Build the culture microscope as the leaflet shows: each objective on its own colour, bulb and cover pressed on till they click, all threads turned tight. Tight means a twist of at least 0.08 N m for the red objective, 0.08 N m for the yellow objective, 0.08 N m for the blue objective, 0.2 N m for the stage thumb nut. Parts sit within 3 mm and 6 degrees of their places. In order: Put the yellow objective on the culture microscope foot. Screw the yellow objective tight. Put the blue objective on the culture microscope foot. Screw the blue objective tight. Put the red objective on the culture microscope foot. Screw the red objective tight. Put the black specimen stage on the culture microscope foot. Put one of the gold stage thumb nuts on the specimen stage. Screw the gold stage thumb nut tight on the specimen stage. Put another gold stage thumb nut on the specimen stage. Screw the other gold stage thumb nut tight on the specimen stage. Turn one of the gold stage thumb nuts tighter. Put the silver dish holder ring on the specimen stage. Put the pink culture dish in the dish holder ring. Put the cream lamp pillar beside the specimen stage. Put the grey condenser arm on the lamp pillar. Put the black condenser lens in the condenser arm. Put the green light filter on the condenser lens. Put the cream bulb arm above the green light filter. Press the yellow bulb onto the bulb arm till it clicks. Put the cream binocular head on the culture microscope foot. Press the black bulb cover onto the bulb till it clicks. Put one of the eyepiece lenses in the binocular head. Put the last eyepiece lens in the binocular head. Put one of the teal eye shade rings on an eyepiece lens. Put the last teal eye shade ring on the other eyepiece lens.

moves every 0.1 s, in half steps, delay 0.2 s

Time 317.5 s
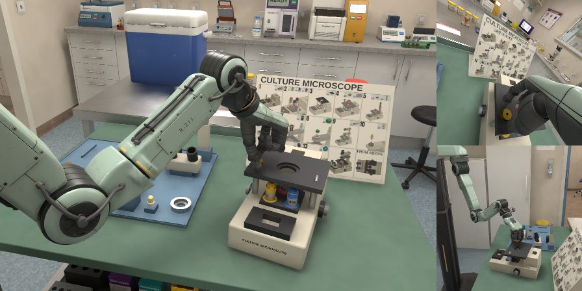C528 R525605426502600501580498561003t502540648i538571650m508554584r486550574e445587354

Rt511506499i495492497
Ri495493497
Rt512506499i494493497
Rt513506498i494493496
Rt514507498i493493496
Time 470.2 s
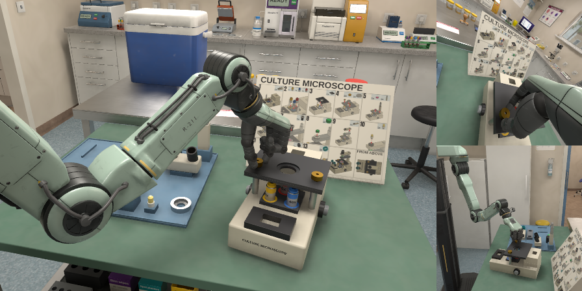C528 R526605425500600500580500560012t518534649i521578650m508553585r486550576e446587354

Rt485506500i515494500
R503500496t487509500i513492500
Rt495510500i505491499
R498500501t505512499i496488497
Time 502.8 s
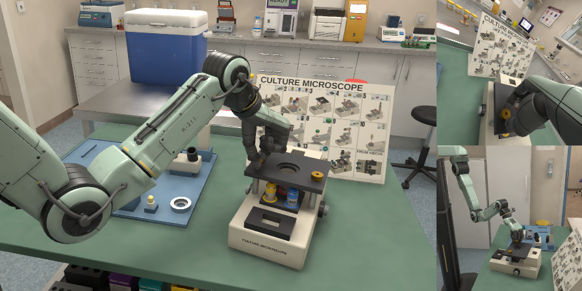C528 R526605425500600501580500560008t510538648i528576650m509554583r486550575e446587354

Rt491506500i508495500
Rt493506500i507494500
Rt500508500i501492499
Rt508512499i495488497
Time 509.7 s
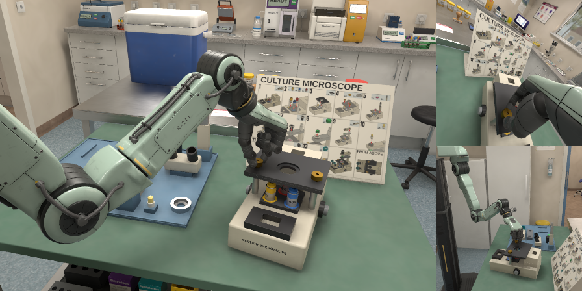C528 R525605426500600501584499554005t515541647i522576649m508553576r486551568e444587355

R498498501500508500500
R495502507500506500500t515543476m500501499r500501500
R489508506499506503500t512526484i508461476
R488508504499506503500i508463477
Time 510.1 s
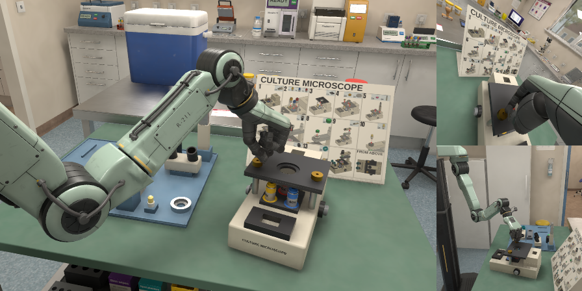C528 R527603424501600501588499548000t513562639i523566646m508553576r486551568e445587355

R496500502500498500500t507483509i498513504m500498514r500497512 B500500500
R496500502t507487509
Rt507490507
Rt506493505
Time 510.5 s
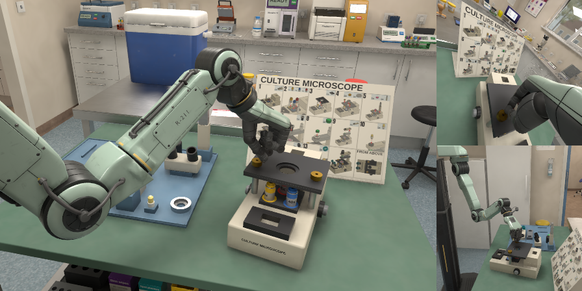C528 R527603425501600501589498545000t513559641i523565647m508553579r486550571e445587356

Rt507510496i503480494m500500498r500500499
R492508502498500501500t508521489i505468487r500500497
R495508503t507510494i503481492r500500498
Rt505487502i498501499m500500501r500500501
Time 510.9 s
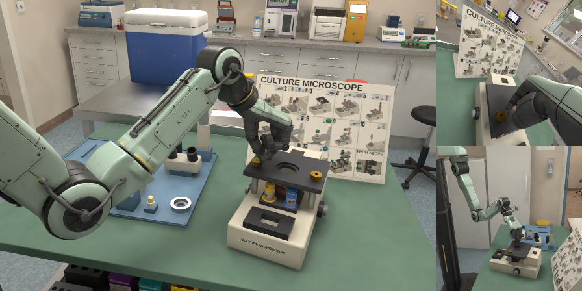C528 R527602425502600501589498546000t515558645i522572649m508552589r486548579e445587356

Rt504469505i494517502m500500502
Rt505468506i497519503r500500502
Rt506466506i498514502
Rt506469504
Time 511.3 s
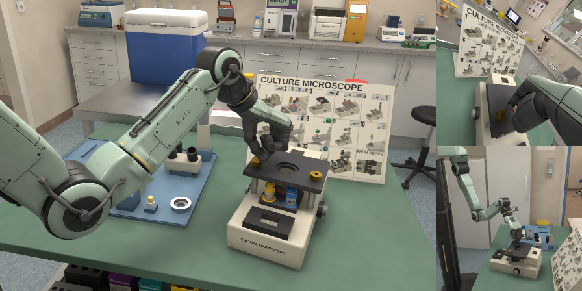C528 R528603425502600500589498545000t515554643i522572648m508552589r486548579e445587356

Rt502487501i499501500
Rt499502500
Rt498507500
hold
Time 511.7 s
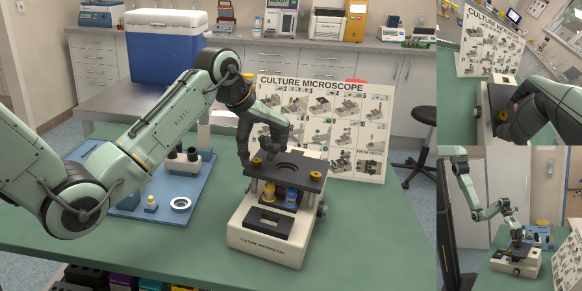C528 R526603425502600500589498546032t521519649i520586650m508552589r486548579e445587356

hold
hold
hold
hold
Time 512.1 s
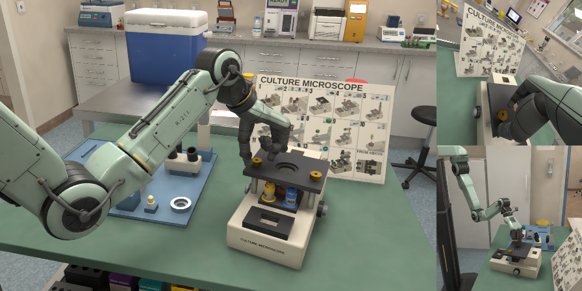C528 R526603425502600500589498546025t520525649i520586650m508552589r486548579e445587356

hold
hold
hold
hold
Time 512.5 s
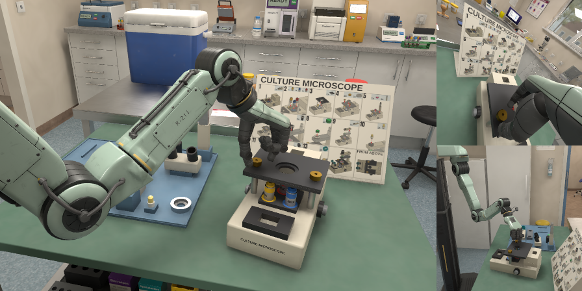C528 R527603425502600500589498546025t520525649i520586650m508552589r486548579e445587356

hold
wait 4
R500500500500490500500
R500500500500480500500
R499500498500478500500
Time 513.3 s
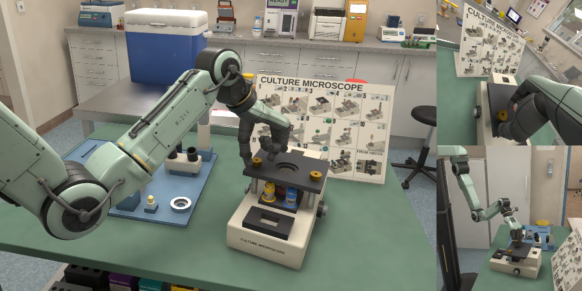C528 R526603425502600500589498547025t520525649i520586650m508552589r486548579e445587356

R500500500500478500500
R500500500500478500500
R500498500500478500500
R500498500500476500500
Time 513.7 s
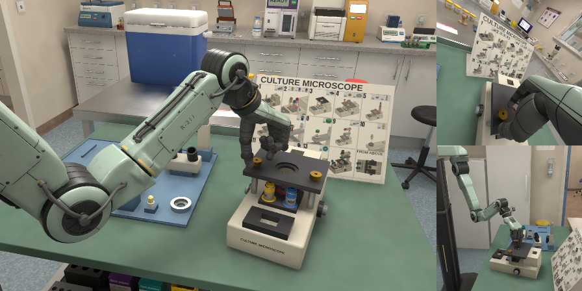C528 R526603425502600500579499561025t520525649i520586650m508552589r486548579e446587354

R500500500500476500500
R502500499500478500500
R500500500500478500500
R500500500500478500500
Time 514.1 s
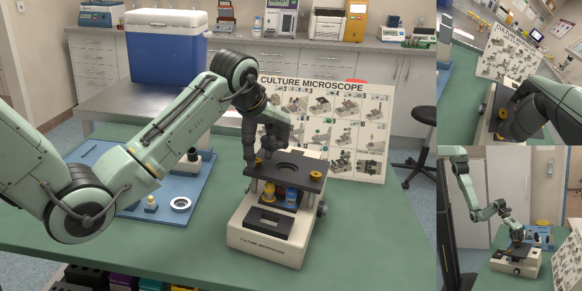C528 R527603425502600500567499574025t520525649i520586650m508552589r486548579e448587353

R500500500500480500500
R500498500501488502500
hold
hold
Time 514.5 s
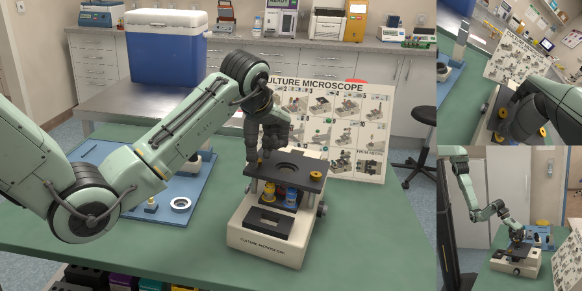C528 R527603425502600500555499583025t520525649i520586650m508552589r486548579e450586353

R500500500500500500500
Rt500502500i500498500
Rt500505500i500495500
Rt500505500
Rt500506500i501495500
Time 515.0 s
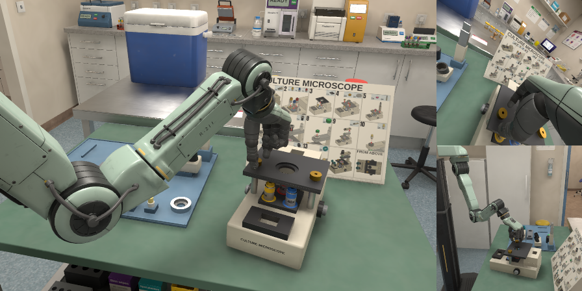C528 R527603425502600501554499584023t520526649i520585650m508552589r486548579e451585353

Rt500505500i501495500
Rt500505500i501495500
Rt500505500i500495500
Rt500505500i500495500
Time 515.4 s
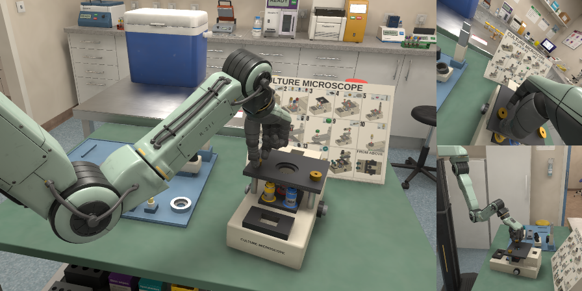C528 R527603425502600501554499584013t520533649i521579650m508552589r486548579e451585353

Rt499505500i500495500
Rt500506500i501495500
Rt500509497i501492497
Rt502515495i503485495m500500497r500500497
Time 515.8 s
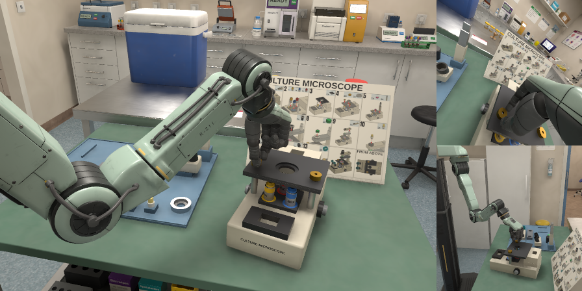C528 R527603425502600501554499584005t519539649i521574651m508552589r486548579e451585353

R497502499t501508497i501492497m500500496r500500496
Rm500500496
R497504499t501501500i501496499m500500497r500501498
Rt501502500i501495499
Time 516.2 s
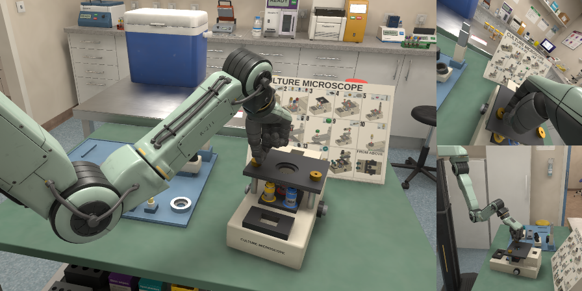C528 R527603425502600501555498584000t519549646i522567648m508552586r486548576e451585353

R500502500t501503499i501494498
Rt501504499i501493498
Rt501505498i501492497
Rt501506498
Rt501507498i501491497
